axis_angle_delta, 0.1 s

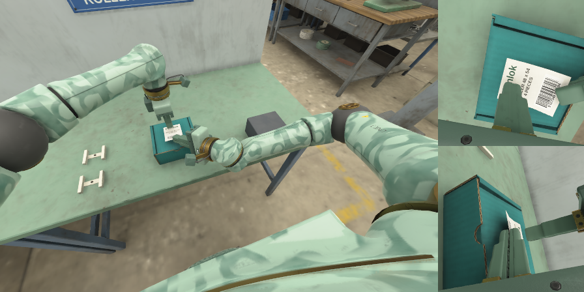R 512 -10 82, 73 63 -27, 34 0 94, 0. L 579 3 92, 0 1 -100, -100 0 0, 0. Base. Head -20 54. Camera 151 -25 504, 55 -20 -81, -34 -94 0

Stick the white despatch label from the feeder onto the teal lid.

right position: 0.0 0.0 0.0
left position: 0.0 -0.2 -1.5; rotation: -0.52 -0.84 -0.17 0.2; gripper: 0.0
base: 0.0 0.0 0.0
